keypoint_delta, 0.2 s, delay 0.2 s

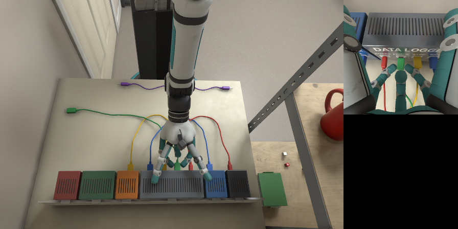R 56 690 160, 3 72 -70, -61 57 56, 93, tips 0 -124 123, 112 -36 129, 11 14 146, 13 -17 93, -17 -6 146. Base. Camera 756, 5 90 43, 100 -6 0

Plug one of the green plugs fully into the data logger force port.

R502504510501497497497502504t500500499i500500500m501500500r500500500l500500500 B500500500
